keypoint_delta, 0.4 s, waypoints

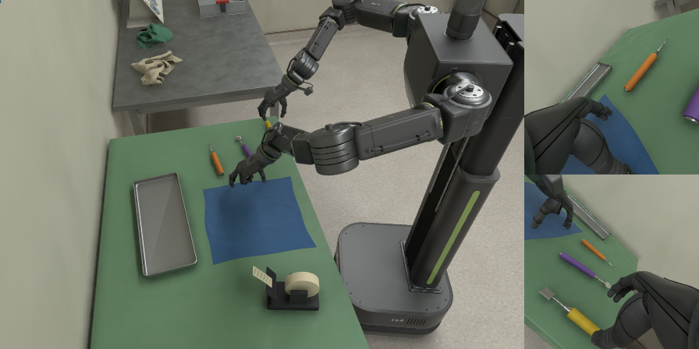R 25 827 1128, -7 100 -1, -97 -7 -24, 52, tips 13 7 105, 20 71 105, 5 72 105, -9 33 55, -18 33 51. L -57 886 868, -2 100 0, 99 2 12, 81, tips 14 10 103, 20 -89 104, 6 -89 106, -9 -34 56, -18 -32 51. Base. Camera 912, -1 70 71, 100 2 0

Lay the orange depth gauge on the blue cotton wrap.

R500500500t500500500i500500500m500500500r500500500l500500500 L498485502501500500501500500t499501500m500499499r500500500l501500500 B500500500
